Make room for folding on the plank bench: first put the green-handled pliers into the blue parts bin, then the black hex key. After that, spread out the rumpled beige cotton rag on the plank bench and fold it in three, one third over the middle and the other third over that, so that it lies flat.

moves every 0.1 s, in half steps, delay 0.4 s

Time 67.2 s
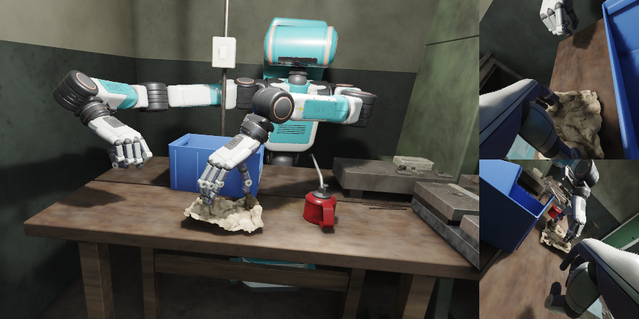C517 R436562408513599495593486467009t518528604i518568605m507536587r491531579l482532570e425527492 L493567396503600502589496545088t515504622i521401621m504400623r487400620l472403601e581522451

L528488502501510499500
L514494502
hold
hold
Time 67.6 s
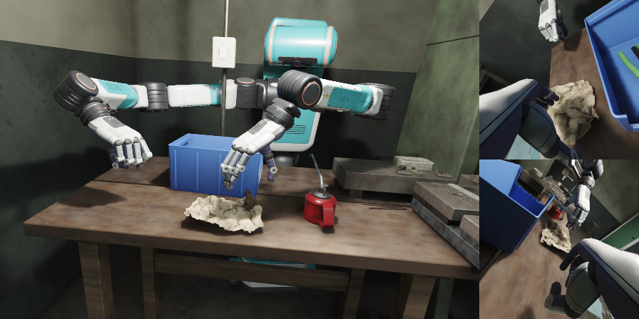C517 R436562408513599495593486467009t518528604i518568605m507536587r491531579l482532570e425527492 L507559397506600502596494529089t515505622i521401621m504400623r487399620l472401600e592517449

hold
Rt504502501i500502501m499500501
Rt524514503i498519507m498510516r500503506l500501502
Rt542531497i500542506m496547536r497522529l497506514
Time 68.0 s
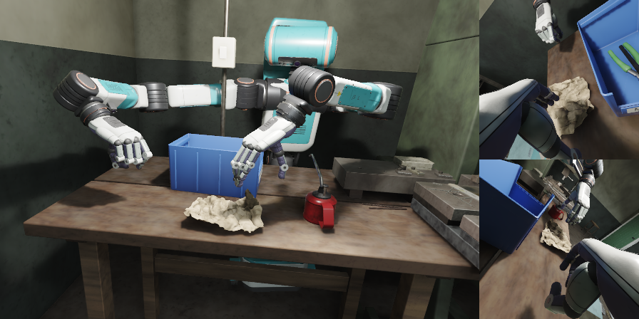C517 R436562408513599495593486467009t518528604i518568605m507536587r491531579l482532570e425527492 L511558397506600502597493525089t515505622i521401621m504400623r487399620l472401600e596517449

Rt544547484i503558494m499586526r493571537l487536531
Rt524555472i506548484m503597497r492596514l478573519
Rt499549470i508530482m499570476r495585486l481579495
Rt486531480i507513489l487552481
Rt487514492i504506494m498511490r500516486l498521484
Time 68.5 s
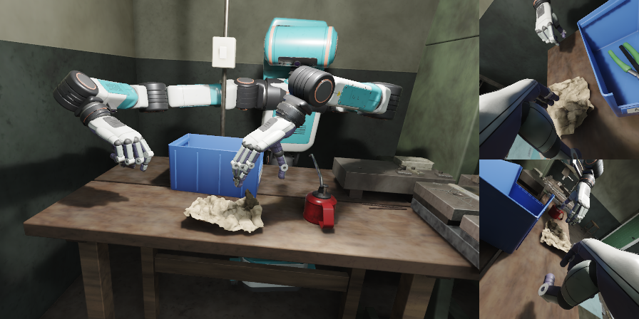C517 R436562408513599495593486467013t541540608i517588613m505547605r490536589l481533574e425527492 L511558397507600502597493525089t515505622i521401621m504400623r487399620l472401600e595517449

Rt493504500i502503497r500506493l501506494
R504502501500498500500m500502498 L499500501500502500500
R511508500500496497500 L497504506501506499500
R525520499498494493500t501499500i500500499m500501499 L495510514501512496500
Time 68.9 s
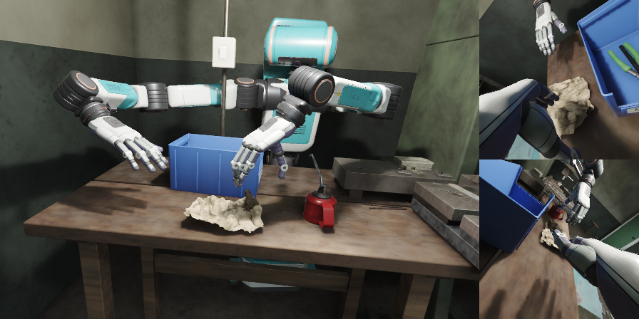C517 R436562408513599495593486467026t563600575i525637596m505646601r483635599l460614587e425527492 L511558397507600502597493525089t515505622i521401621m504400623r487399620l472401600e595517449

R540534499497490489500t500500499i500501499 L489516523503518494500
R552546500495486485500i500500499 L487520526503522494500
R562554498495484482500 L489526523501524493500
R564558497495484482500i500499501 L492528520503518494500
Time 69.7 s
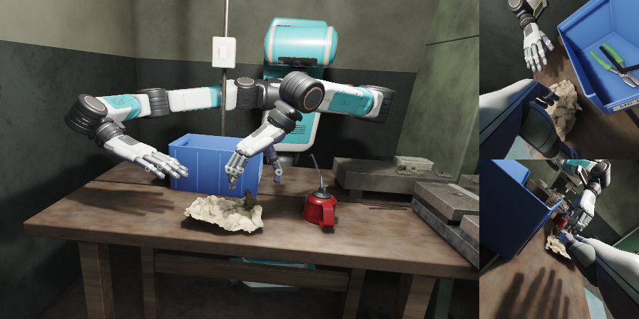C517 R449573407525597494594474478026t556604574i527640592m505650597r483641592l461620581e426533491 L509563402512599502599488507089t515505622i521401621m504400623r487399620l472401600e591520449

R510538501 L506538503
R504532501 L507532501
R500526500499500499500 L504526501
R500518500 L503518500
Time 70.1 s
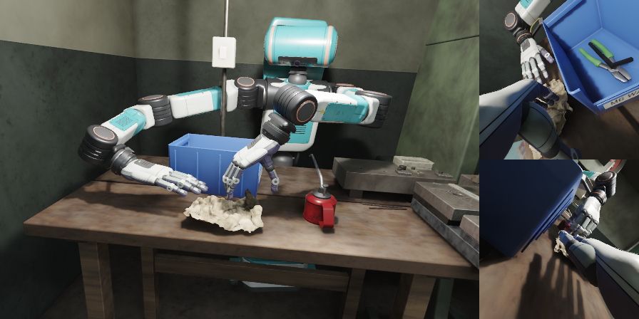C517 R459584407537593494592463488026t556604574i527640592m505650597r483641592l461620581e429538487 L508570405514599502599486502089t515505622i521401621m504400623r487399620l472401600e590524449

hold
hold
hold
R500500500
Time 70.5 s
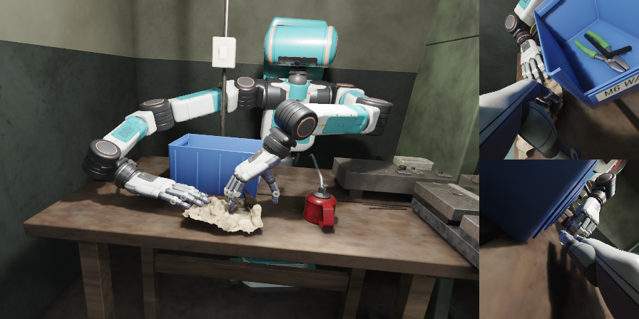C517 R461591407537593495592463488026t556604574i527640593m505650597r483641592l461620581e430541486 L509577405514599502599486502090t515505622i521401620m504400623r487399620l472401600e591528449

R500504500
R500510500
R500512500
R500514500 Li500501500m501499500
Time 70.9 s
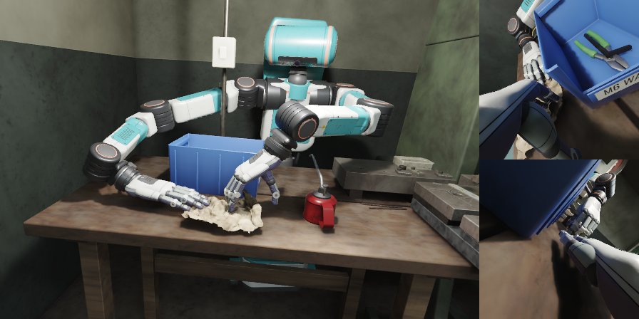C517 R461593407538593494592462488026t556604574i527640593m505650597r483641592l461620581e430542486 L509578405512599502599488502090t515505622i521400620m504400623r487399620l472401600e592529449

R500514500
R500514500
R500512500r500500501
Rt500500501i499498503m500497503
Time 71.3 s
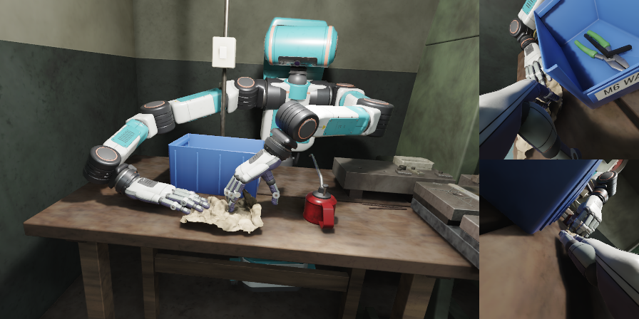C517 R461595407538592494592462488026t556604574i527640592m505650597r483641592l461620581e431543486 L509578405512599502599488502090t515505622i521400620m504400623r487399620l472401600e592529449

R500508500502500504500i499497504m500497504r500498503 Lm500499501
Rt499500501m500496505
Rt500499501i499496505 Lt500498500i500498499m500501500r500501500l500501500
R500512500m500496505r500497503 Lt500495500i500501500m500505500r500505500l500503502
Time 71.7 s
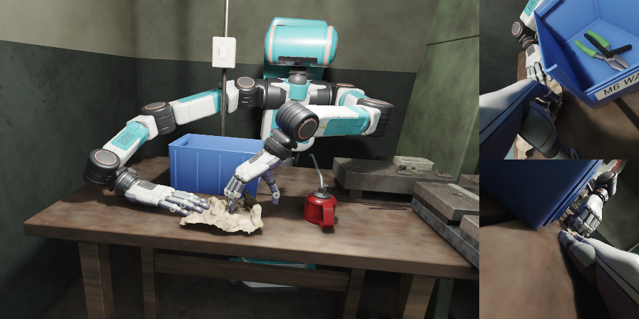C517 R461596407539592494591461488028t556604573i527642589m505652594r483643591l461620581e431544485 L509578405512599502599488502090t515505622i521400620m504400623r487399620l472401600e592529449

R500516500i499496505m500495505 Lt500491500i500504502m500509500r500508500l500506503
R500518500t499500501i499495506m499495506 Lt500490500i500508502m500512500r500510500
R500518500r500497504 Lt500489500i500510503m500513500r500510500l501506502
R499520501m499494507 Lt500490500i500507502m500512500r500511500l501507502
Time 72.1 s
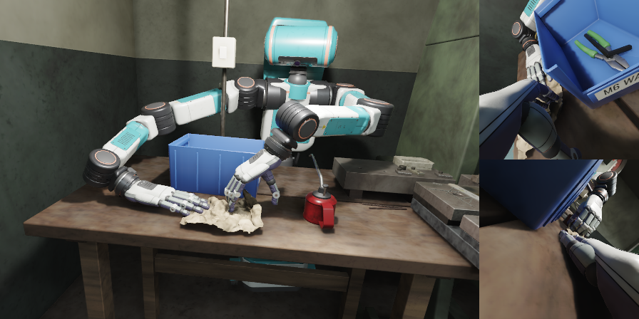C517 R461596407539592494591460488028t555604574i527642590m505652595r483643591l461620581e431544485 L509578405512599502599488502089t515504622i521399620m504400623r487400620l472402600e592529449

Rt500499502i499494507 Lt500492500i500507502m500512500r500511500l500508503
R499522501m500494508r500496505 Lt500494500i500510501m500511500r500511500l500505502
Ri500493508m500493508 Lt500496500i500512501m500511500r500510500l500504501
Lt500496500m500505500r500505500l500506501
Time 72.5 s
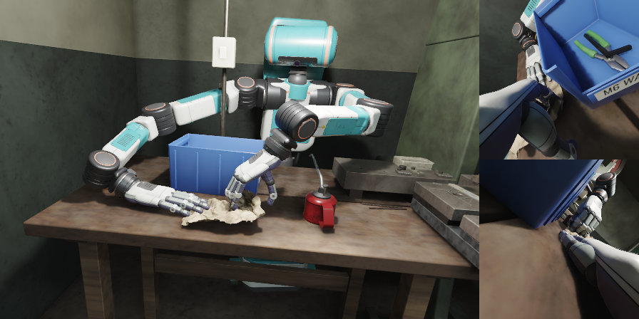C517 R461596407540591494591459489027t555604574i527642590m504651595r482643591l461620581e432544485 L509578405512599502599488502069t515492622i521405621m504412623r487412620l472409603e592529449

Rr500496505 Lt500495500i500511501m500504500r500504500l500508502
R499524501i500493508m500492508 Lt500494500i500513501
Ri499492509m500492509r500495505 Lt500502500i500506501m500501500r500501500l500505501
Rt500499503r500496504 Lt500493498i500512500m500504499r500501500l500503500
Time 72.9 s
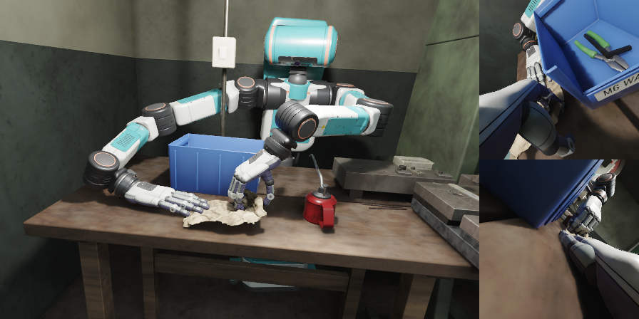C517 R461596407541591493590459489027t555604574i527642590m504651595r482642592l461620581e432545485 L509578405512599502599488502051t515485622i521411622m504425623r487425620l472416606e592529449

Rr500495505 Lt499503500i500501500m500501500
Ri499491509 Lt500499500i500499500
Rm499492509 Lt500499500i500502500m500501500r500499500
Rt501498502i500491510m499491509 Lt501483496i500511500m500505499
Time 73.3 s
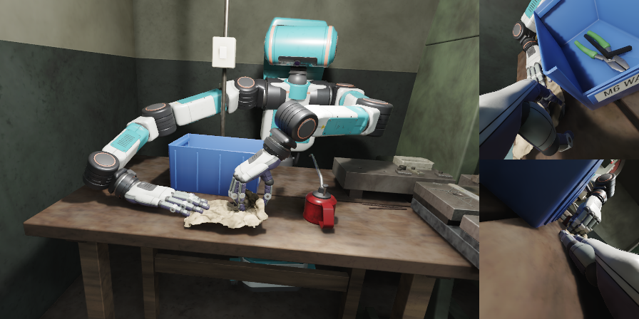C517 R461596407541591493590458489027t556604574i527641591m505651595r482642592l461620581e432545485 L509578405512599502599488502046t515481622i521414623m504427623r487427620l472424608e592529449

Rm499491509 Lt500500501i500502500m500499500
Rt500499502m499491510 Lt500502501i500503500m500500501r500501500
Lt501491498i500511500m500504499r500502500l500502501
Rr500496505 Lt500502500i500504500m500499500r500501500l500500501
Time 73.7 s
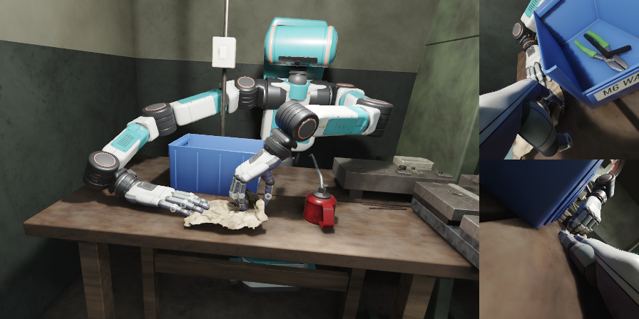C517 R461596407541591493590458489027t556604574i527641591m504650596r482641592l461620581e432545485 L509578405512599502599487502043t515479622i521413623m504428623r487428620l472426607e592529449

L501508499t499500500i500505501m500501500l500501500
Rt501498502i499491510 Lt500493498i500511500m500503499r500502500l500502500
Ri499490510 Lt500504501i500504500m500498500r500499500l500499500
Rt500499502 L507510498t500502501i500501500m500499500r500499500l500499500
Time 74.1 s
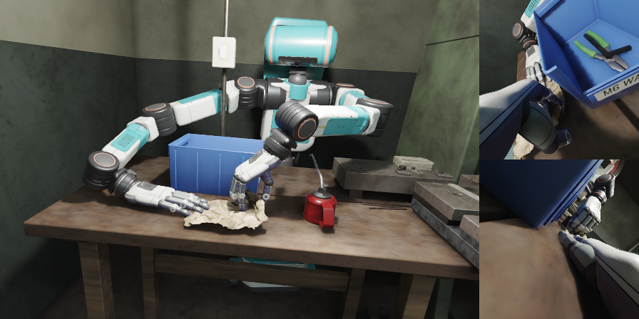C517 R461596407542591493590458489027t556604574i527641591m504650596r482641593l461620581e432545485 L509578405512599502599487502033t516471621i521414623m504432623r487428620l472426608e592529449

Rm499491510 L513508498t499508502i500514500m500496501
L514508497i500518500
Rt500499502r500497504 L514510497501500496500t500503500i500522500
Rt501498502 L514510497i499522499m500499500
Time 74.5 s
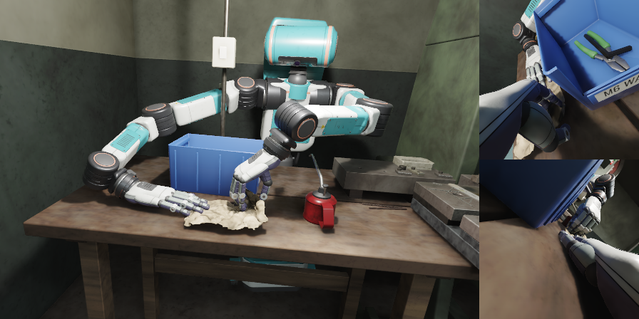C517 R461596407542591493590458489027t556604575i527641592m505650597r482641593l461620581e432545485 L509578405512599502599487502033t515471621i521414623m504431622r487429620l472426608e591529449

Rt502498502i500490510 L517510497i499524498
Rt501498502r500498503 L514506497i499512498
Rt500499501m499491509r500498502 L510504498i500496500
Ri500491510r500498501 L508506497i500491501
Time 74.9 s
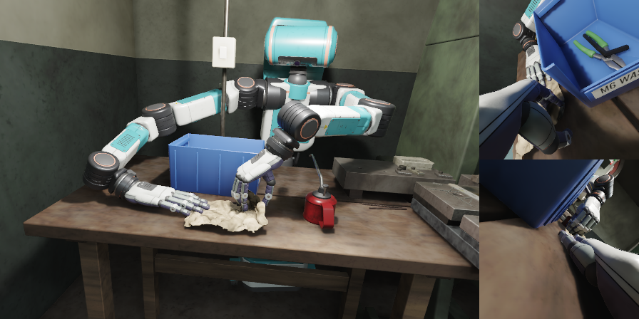C517 R461596407542591493590458489027t556604575i526640592m504650597r482641593l461620581e432545485 L510577405512599502599488502039t515477622i522417623m504428623r487428620l472426608e593529449

R497524503m499490509 L510506498
Rr499499501 L511508497
L511508497
Rr499499501 L513508498501500496500m500502500
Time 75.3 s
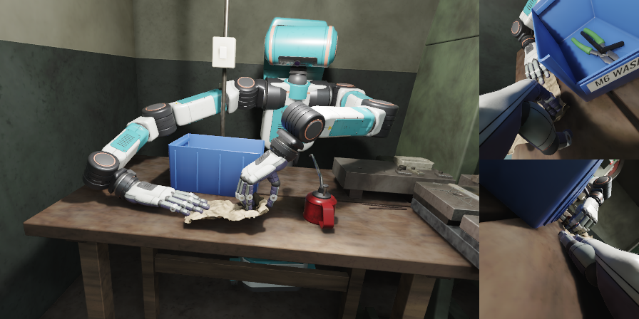C517 R461596406542591493590458489027t556603575i527640592m505650597r483641593l461620581e432545485 L513578405513599502599487502030t515477622i521436622m504428623r487428620l472426608e595529449

Rt500500501r500498500 L513510498
Rr500498501 L514510497m500504500
Rm499490510r500497502 L514510497m500506500
Rt500499501 L514510497m500508499
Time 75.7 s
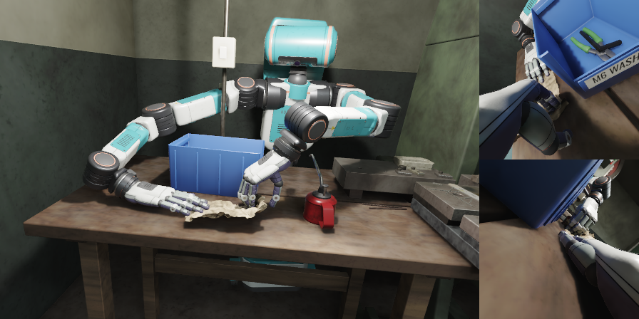C517 R461596407542591493590458489027t556603575i527640592m504650596r482642593l461620581e432545485 L515578405513599502599487501035t515477622i521429623m504425623r487428620l472426608e597529449

Rt501499501i500490511m500490511 L517510497501498496500m500510499
Rt501499501 L520510497m500510498
Ri500489511r501498503 L520508497i501500501m500512498
R496524502t500499501i500491509 L521510495m500515497
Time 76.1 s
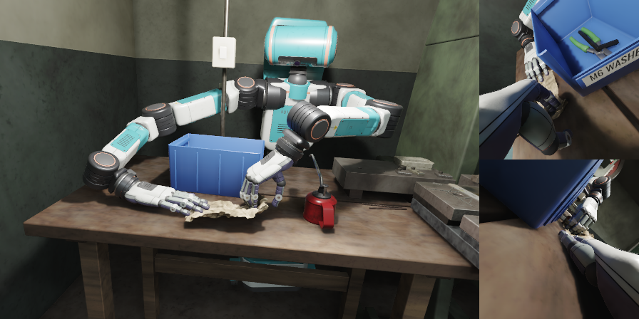C517 R461596407542591493590458489026t556604574i527641592m504650596r482641592l461620581e432545485 L516578405513599502599487501037t515477622i521428623m504422624r487428620l472426608e598529449

L520508497
Ri500489510r500497504 L514506497m500509498
Rm499490511 Lm500501499
Rt499500501r500498503 Li499503499m500495501
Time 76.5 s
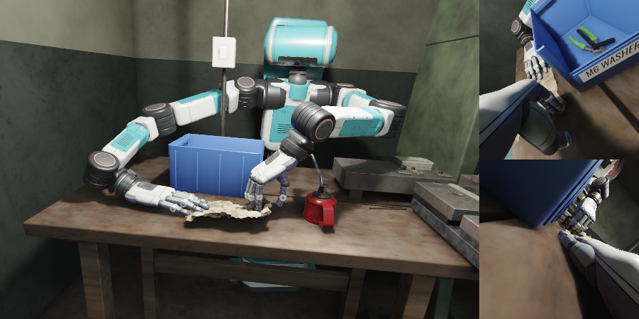C517 R461596407542591493590458489026t556604575i527640592m504650597r482641593l461620581e432545485 L518578405514599502599486501036t515477622i521428623m504424624r487428620l472426608e601529449

Rt501499501 Li499504499m500493502
Rt499500501i499490511 Li499505498
Li499506499
Lm500497500
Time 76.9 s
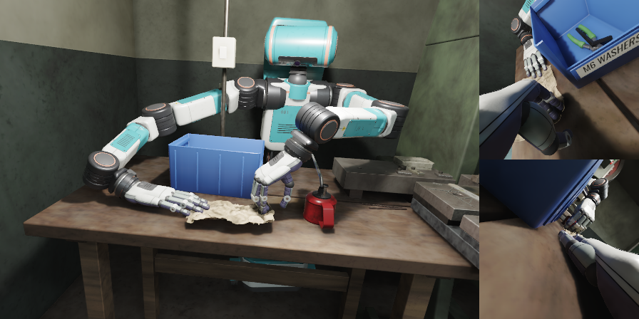C517 R461596406542591493590458489026t556603574i527640592m505650597r483641593l461620581e432545485 L521578404514599502599486502033t515477622i522425624m504435621r487428620l472426608e602529449

Li500501500
Rr500498502 L500504500i500498500
Li500498501m500497501
hold
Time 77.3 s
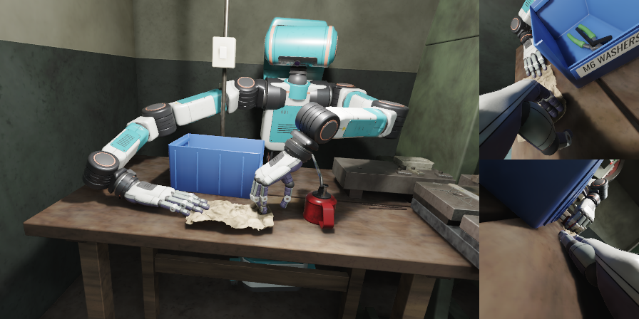C517 R461596406542591493590458489026t556604574i527640592m504650597r482641593l461620581e432545485 L521578404515599502599485502033t515477622i521430622m504430623r487428620l472426608e602530449

Lm500497501
Rm499489510 Li501499500
R497520503 Lm500497501
R497510503
R503492500r500499502 Li500498500m500496502
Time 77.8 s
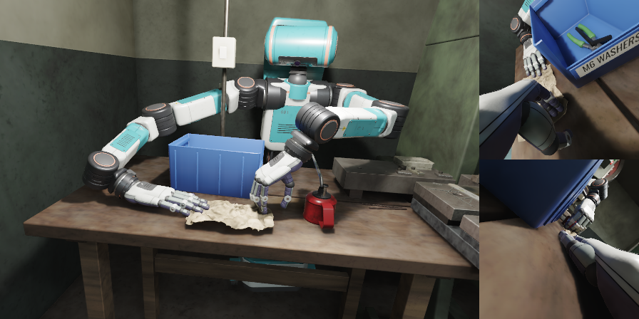C517 R461596406542591493590458489026t555604574i527640592m504650597r482641593l461620581e432545485 L521578404515599502599485502033t515477622i521429623m504429622r487428620l472426608e603529449

R513470495
R535464486502500510500t500500499i500493506m500494507r500501499
R566476474503502508500i500499500m500501500r500501498
R578492469504502507500i500506494m501508493r500502497 Lm500495501
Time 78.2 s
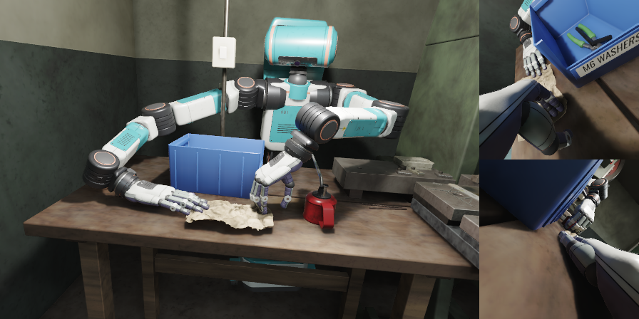C517 R461595407541591494590459489024t555604575i526638594m504648599r482640594l461620581e432544485 L521578404515599502599485502033t515477622i521429623m504429622r487428620l472426608e603529449

R570502472503500506500i500508492m501508492e518500473 Lm500495501
R550512481m501506493 Li500501500m500494501
R529524489i500504495m500503496
R513532495
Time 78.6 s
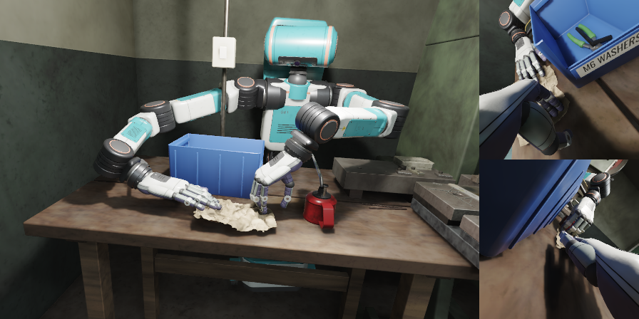C517 R471590403536593495592464487018t555604574i526631601m504642606r482641594l461620581e431542484 L521578404515599502599485502034t515477622i521427623m504429623r487428620l472426608e603529449

R504528498
R500520500i500501500 Lm499494502
R499514501500500503500i500499502m500498503
R499510501502500504500t500501500 L500504500501500499500
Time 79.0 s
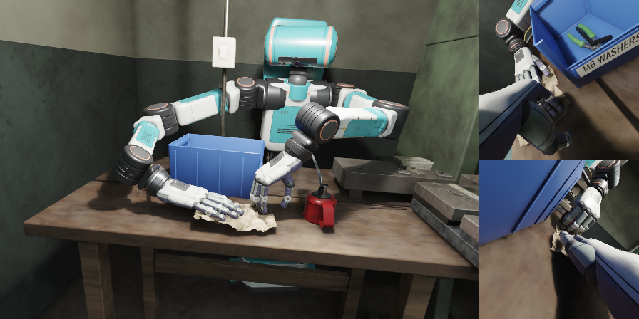C517 R481593399534594496593466487026t555604574i526639593m505649597r482642592l461620581e435544479 L521578404515599502599485502034t515477622i521428623m504429622r487428620l472426608e603529449

Rm500496505
Ri500497504m500495506r500498502
R499510501t500500501m499495507
R499516501t501499501i501496505m499494507r500496503
